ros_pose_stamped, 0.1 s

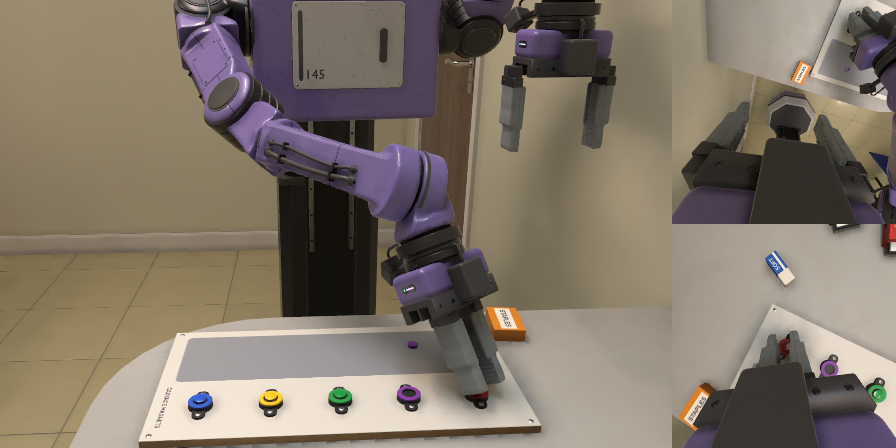R 726 21 25, 47 27 -84, 50 -87 0, 18. L 560 161 230, 0 0 -100, 0 -100 0, 94. Camera 1230 -215 379, -93 16 -33, 17 99 0
right_pose: {position: {x: 0.7260, y: 0.0215, z: 0.0247}, orientation: {x: -0.926, y: -0.248, z: -0.274, w: 0.072}}
right_gripper: {position: 0.0180}
left_pose: {position: {x: 0.5603, y: 0.1613, z: 0.2303}, orientation: {x: -1.000, y: 0.000, z: 0.000, w: 0.000}}
left_gripper: {position: 0.0940}

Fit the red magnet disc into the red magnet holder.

right_pose: {position: {x: 0.7261, y: 0.0211, z: 0.0245}, orientation: {x: -0.926, y: -0.248, z: -0.274, w: 0.072}}
right_gripper: {position: 0.0259}
left_pose: {position: {x: 0.5602, y: 0.1613, z: 0.2304}, orientation: {x: -1.000, y: 0.000, z: 0.000, w: 0.000}}
